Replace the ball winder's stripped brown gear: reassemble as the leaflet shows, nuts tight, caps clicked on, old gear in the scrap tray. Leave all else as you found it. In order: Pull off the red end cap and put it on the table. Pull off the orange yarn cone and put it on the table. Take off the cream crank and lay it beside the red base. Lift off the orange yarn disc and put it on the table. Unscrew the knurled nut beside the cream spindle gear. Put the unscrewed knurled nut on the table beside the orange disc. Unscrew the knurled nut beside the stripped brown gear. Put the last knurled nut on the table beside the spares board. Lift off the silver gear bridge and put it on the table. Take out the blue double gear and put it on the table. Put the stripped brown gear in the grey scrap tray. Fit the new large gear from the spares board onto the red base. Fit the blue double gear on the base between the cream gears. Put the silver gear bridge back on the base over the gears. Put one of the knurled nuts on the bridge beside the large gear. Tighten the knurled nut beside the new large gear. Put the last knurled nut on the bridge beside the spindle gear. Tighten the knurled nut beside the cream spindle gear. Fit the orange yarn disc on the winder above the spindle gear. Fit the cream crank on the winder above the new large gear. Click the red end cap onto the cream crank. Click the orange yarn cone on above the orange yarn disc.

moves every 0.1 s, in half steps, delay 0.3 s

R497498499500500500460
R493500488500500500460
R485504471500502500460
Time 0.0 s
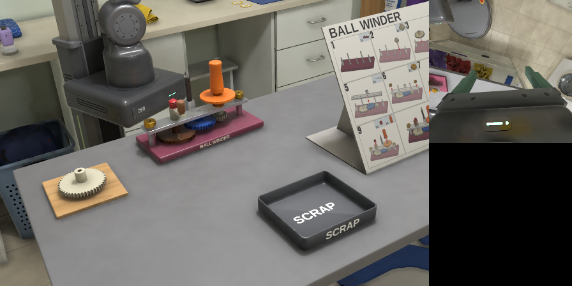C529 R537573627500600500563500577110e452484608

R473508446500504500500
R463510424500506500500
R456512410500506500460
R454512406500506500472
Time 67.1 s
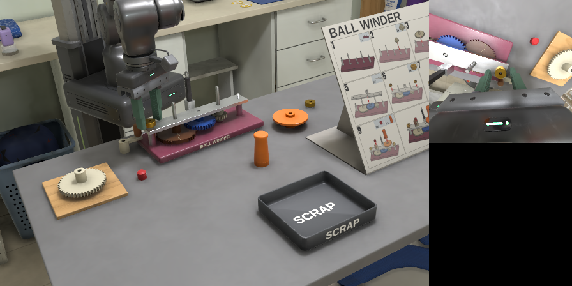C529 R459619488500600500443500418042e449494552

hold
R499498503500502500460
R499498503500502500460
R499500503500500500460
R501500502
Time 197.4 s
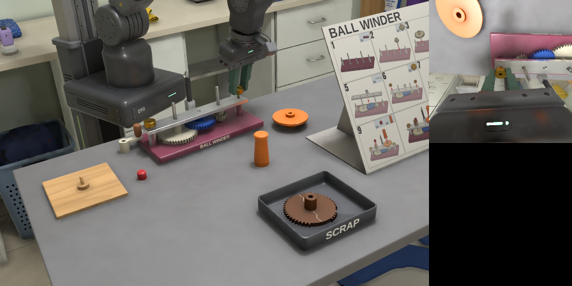C529 R509616519486597518423500437024e473497564

R496502501
R497504503
hold
R497502503
hold
R497502503
R497504503
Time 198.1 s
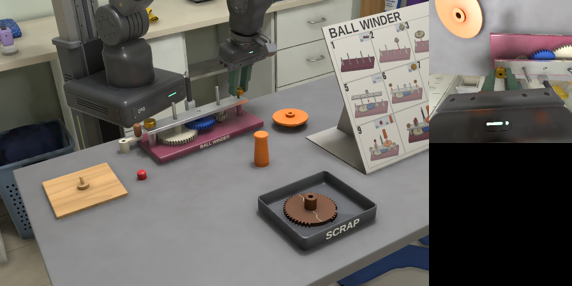C529 R509617519486598517423500437024e474497564

hold
R495502504
hold
R495502504
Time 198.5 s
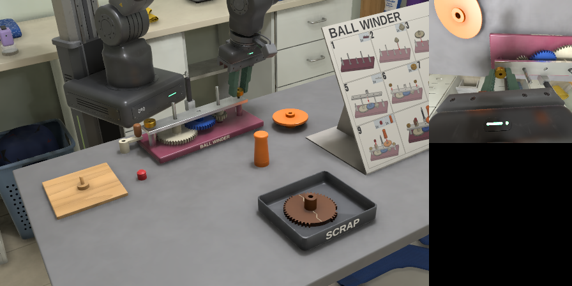C529 R509618519486598517423500437024e474498563

R495504504
hold
R496502506501500502500
hold
R496502506
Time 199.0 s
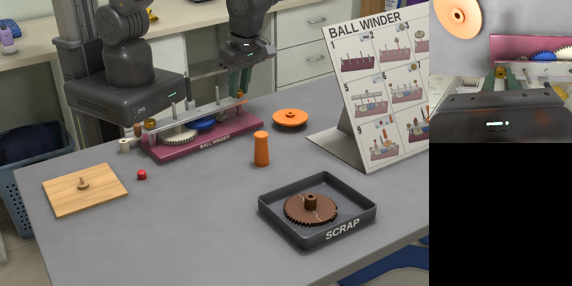C529 R509618519487598517423500437024e474498563

R496504506
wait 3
R495506504
hold
R497506503
R497504503
hold
R494504502
R495504504
R496504506
R498504505
hold
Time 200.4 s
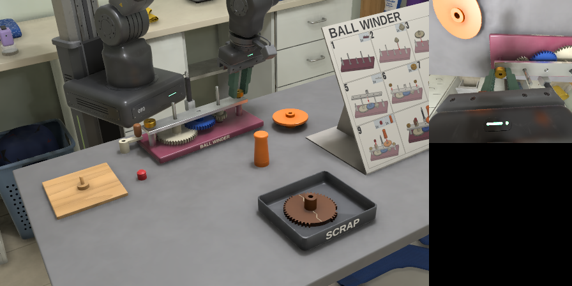C529 R509618519486598517423500437024e474498563

R497506503
R499506503
hold
R498504501
R496504500
hold
R496504501
R494504502
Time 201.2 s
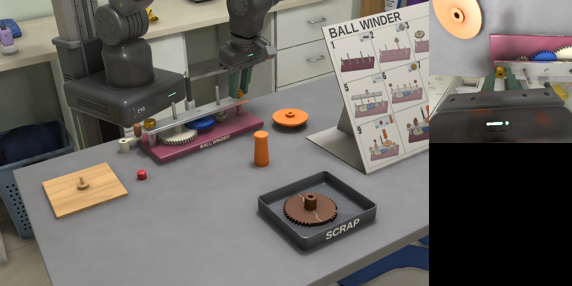C529 R509618519486598517423500437024e474498563

R492504501
R493504503
R493504505
R492504507
hold
R494504507
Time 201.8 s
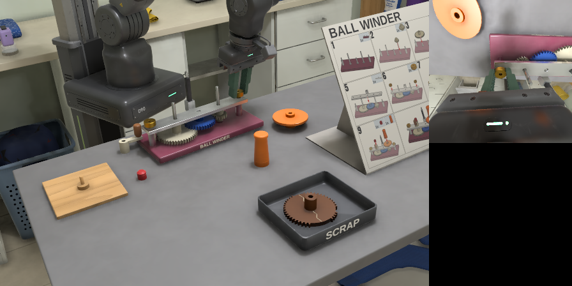C529 R509618519486598517423500437024e474498563

R495504508
R495504510
R497504510
R498504507
hold
R500506504500498500500
R499506503
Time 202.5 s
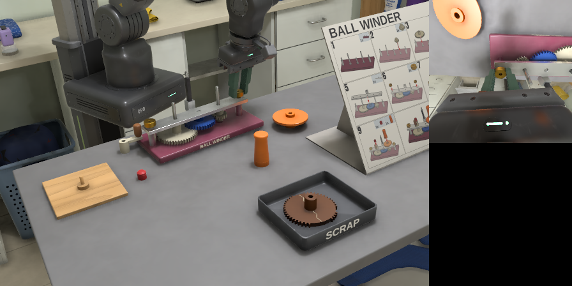C529 R509618519486598517423500437024e474498563

R500506500
hold
R500506500
hold
